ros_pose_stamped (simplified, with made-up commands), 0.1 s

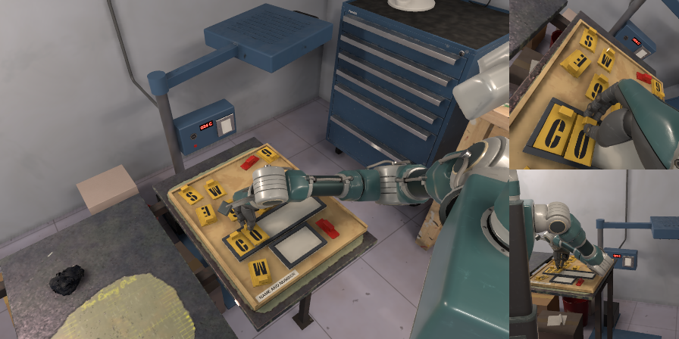R 508 -165 50, -8 7 -99, 86 -50 -10, 7, tips 15 34 125, 25 55 126, 6 57 125, -10 42 56, -22 42 51. Camera 172 328 808, 38 -62 -69, -87 -50 -4
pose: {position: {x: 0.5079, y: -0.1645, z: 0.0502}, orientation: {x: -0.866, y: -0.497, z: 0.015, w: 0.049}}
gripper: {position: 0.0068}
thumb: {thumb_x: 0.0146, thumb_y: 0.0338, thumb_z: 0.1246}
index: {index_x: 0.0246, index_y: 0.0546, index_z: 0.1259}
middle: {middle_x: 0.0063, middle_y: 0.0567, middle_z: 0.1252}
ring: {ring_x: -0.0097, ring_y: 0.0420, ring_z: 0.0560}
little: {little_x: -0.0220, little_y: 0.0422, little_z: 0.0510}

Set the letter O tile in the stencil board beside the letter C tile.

pose: {position: {x: 0.5098, y: -0.1652, z: 0.0478}, orientation: {x: -0.866, y: -0.499, z: 0.012, w: 0.042}}
gripper: {position: 0.0000}
thumb: {thumb_x: 0.0168, thumb_y: 0.0524, thumb_z: 0.1178}
index: {index_x: 0.0220, index_y: 0.0449, index_z: 0.1221}
middle: {middle_x: 0.0056, middle_y: 0.0485, middle_z: 0.1213}
ring: {ring_x: -0.0098, ring_y: 0.0422, ring_z: 0.0559}
little: {little_x: -0.0214, little_y: 0.0415, little_z: 0.0516}
